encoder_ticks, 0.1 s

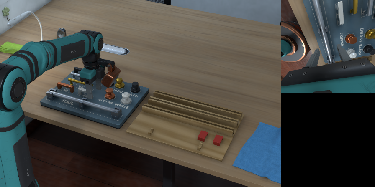R joints 4 -3 114 0 70 95, 604 -40 863, 0 0 -100, 99 -16 0, 57. Camera -801 -661 1935, 78 24 -58, 28 -96 -2
2095,2011,3340,2046,2839,3132,57

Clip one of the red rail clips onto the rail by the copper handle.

2181,2014,3337,2042,2839,3047,57
